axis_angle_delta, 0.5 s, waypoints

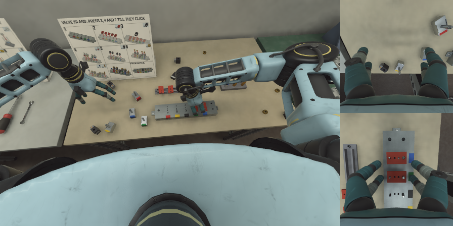R 362 -174 59, 0 -43 -91, -100 -1 0, 61, tips 19 -38 131, 19 38 131, -19 37 130, -19 -38 131. L 412 295 124, 0 0 -100, 0 -100 0, 112, tips 19 66 131, 19 -66 131, -19 -66 131, -19 66 131. Base. Camera 112 -5 571, 39 -4 -92, -9 -100 0

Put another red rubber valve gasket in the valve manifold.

right position: 12.4 5.1 1.6; gripper: 6.1; thumb: 0.0 0.0 0.0; index: 0.0 0.0 0.0; middle: 0.0 0.1 0.1; ring: 0.0 0.0 0.0
left position: 0.0 0.0 0.0; rotation: 0.46 -0.88 -0.13 0.1
base: 0.0 0.0 0.0
